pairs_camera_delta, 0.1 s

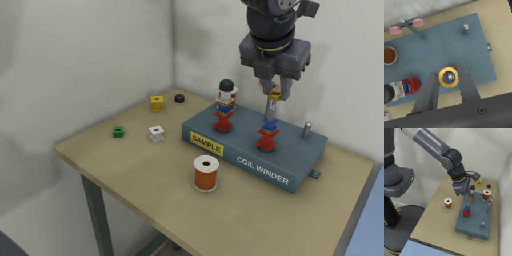R 167 -74 594, 27 56 79, 78 36 -52, 28. Camera 451, 2 -84 -54

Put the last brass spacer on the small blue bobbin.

position x=+0 y=+9 z=+6 grip=-4
